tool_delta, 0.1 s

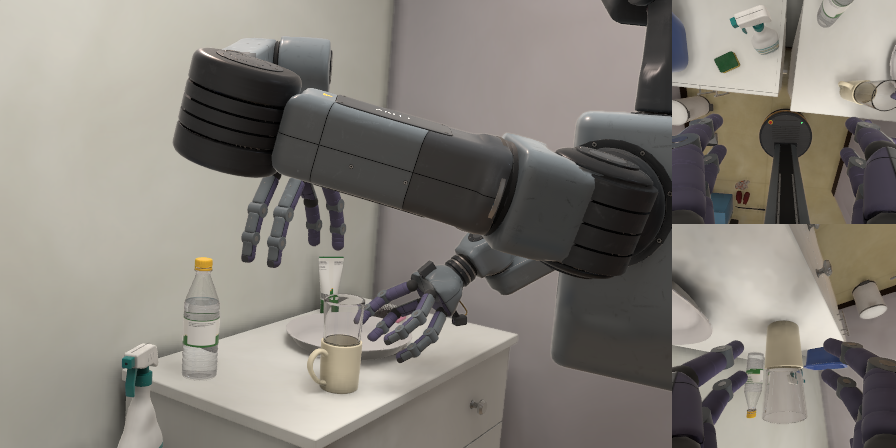R 117 448 1472, -73 62 -30, 38 0 -92, 101, tips 22 -60 176, 22 60 176, -22 60 176, -22 -60 176. L -45 238 1209, 0 100 0, 51 0 86, 151, tips 22 88 176, 22 -88 176, -22 -88 176, -22 88 176. Camera 544, 1 16 99, 100 -6 0

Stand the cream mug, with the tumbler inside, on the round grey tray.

R487501539500500500500t500500500i500500500m500500500r500500500 L500500500500500500500
